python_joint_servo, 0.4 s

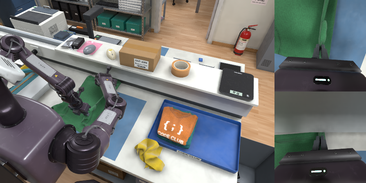R joints 67 -5 -83 40 -30 -45 99, 734 63 50, 71 -1 -70, 6 -100 7, 4. L joints 110 23 -127 123 -53 -15 -172, 404 75 70, 26 -7 -96, 6 -99 9, 6. Torso joints 779. Base. Camera -108 -491 975, 64 28 -72, 40 -92 -1
right.servo_j([1.178, -0.096, -1.440, 0.699, -0.526, -0.779, 1.730])
right.gripper.move(0.004)
left.servo_j([1.924, 0.403, -2.219, 2.152, -0.932, -0.260, -2.997])
left.gripper.move(0.006)
torso.move(0.779)
base.move(0.000, 0.000, 0.000)

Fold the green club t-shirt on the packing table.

right.servo_j([1.175, -0.177, -1.503, 0.567, -0.496, -0.723, 1.738])
right.gripper.move(0.006)
left.servo_j([2.000, 0.292, -2.466, 2.130, -0.661, -0.258, -2.999])
